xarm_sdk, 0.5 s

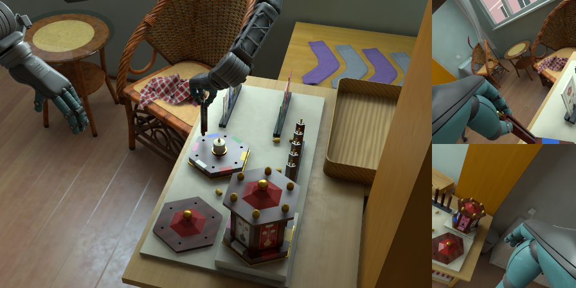R 501 -346 487, 1 -1 -100, 87 50 0, 96, tips 15 -12 123, 21 106 124, 4 106 125, -13 107 122. L 333 120 202, -10 -2 -99, 97 23 -10, 6, tips 15 -37 124, 23 -58 125, 6 -57 125, -10 -43 56. Base. Camera 1364 -538 1165, -61 41 -68, 57 82 -1
right.set_servo_cartesian([501.4, -345.8, 487.4, 179.9, 0.5, 119.7])
right.set_gripper_position(850)
right.move_thumb(15.0, -12.1, 123.1)
right.move_index(21.1, 105.7, 124.2)
right.move_middle(4.0, 106.3, 125.3)
right.move_ring(-12.5, 106.7, 121.6)
left.set_servo_cartesian([332.5, 120.5, 202.0, -174.2, -0.5, 103.2])
left.set_gripper_position(49)
left.move_thumb(15.4, -37.0, 124.1)
left.move_index(23.5, -57.8, 125.3)
left.move_middle(6.4, -57.5, 125.0)
left.move_ring(-10.1, -42.8, 56.1)
base.move(0.0, 0.0, 0.0)

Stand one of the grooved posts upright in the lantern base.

right.set_servo_cartesian([501.4, -345.1, 487.2, 179.9, 0.4, 119.7])
right.move_thumb(14.9, -12.0, 123.1)
left.set_servo_cartesian([331.9, 116.9, 193.4, -174.7, -0.3, 100.7])
left.set_gripper_position(0)
left.move_thumb(17.2, -53.9, 118.1)
left.move_index(22.6, -49.1, 122.7)
left.move_middle(5.7, -49.7, 121.2)
left.move_ring(-10.1, -42.8, 56.0)
base.move(0.2, 0.0, 0.0)
